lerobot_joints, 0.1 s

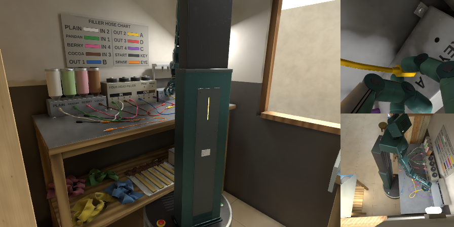R joints 15 20 64 -5 -91 -34, 533 -85 46, 50 17 -85, 80 28 53, 22, tips 0 29 106, 12 7 149, -13 7 149. Torso joints 792. Base. Camera -889 458 298, 90 -35 -25, -36 -93 1
{"j1.pos": 14.9, "j2.pos": 20.2, "j3.pos": 64.4, "j4.pos": -4.7, "j5.pos": -91.1, "j6.pos": -34.0, "grip.pos": 15, "thumb_x.pos": 0.0, "thumb_y.pos": 29.2, "thumb_z.pos": 106.0, "index_x.pos": 12.1, "index_y.pos": 7.0, "index_z.pos": 148.7, "middle_x.pos": -12.9, "middle_y.pos": 7.5, "middle_z.pos": 149.3, "t1.pos": 792.3, "forward.pos": 0.0, "left.pos": 0.0, "turn_left.pos": 0.0}

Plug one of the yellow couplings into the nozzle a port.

{"j1.pos": 14.8, "j2.pos": 20.3, "j3.pos": 64.2, "j4.pos": -4.7, "j5.pos": -91.0, "j6.pos": -33.9, "grip.pos": 26, "thumb_x.pos": 0.0, "thumb_y.pos": 29.2, "thumb_z.pos": 106.0, "index_x.pos": 23.1, "index_y.pos": 13.0, "index_z.pos": 146.7, "middle_x.pos": -23.9, "middle_y.pos": 13.5, "middle_z.pos": 147.2, "t1.pos": 792.3, "forward.pos": 0.0, "left.pos": 0.0, "turn_left.pos": 0.0}
